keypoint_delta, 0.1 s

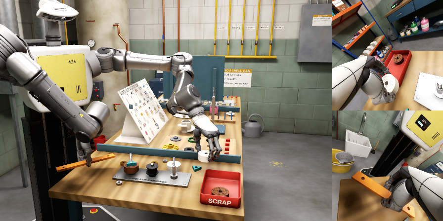R -306 470 1009, 0 100 0, -53 0 85, 23, tips 15 31 134, 26 69 135, 7 70 135, -11 47 60. L 142 449 1010, 1 100 0, -64 1 77, 47, tips 13 -19 134, 26 -82 135, 6 -83 135, -11 -47 60. Base. Camera 1324, 0 26 96, 100 1 0

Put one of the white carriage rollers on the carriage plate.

R500500500492499513508499488t499520494i499490497m499490496r500499500 L461483487517500493484500506t501479496i498509498m500511497r500500500 B500500500
